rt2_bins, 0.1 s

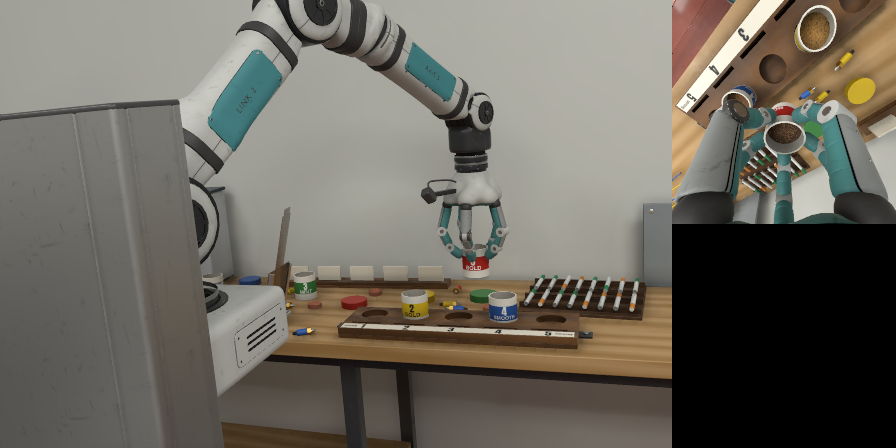R 617 -272 129, 0 1 -100, 100 -7 0, 42, tips 0 -29 146, 28 -9 145, 17 24 146, -17 23 146, -27 -9 146. Base. Camera -591 -510 427, 91 38 -18, 37 -92 -9

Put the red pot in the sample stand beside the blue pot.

0 121 111 127 127 128 133 211 128 128 128 128 128 128 128 128 128 128 128 128 128 128 128 128 128 128
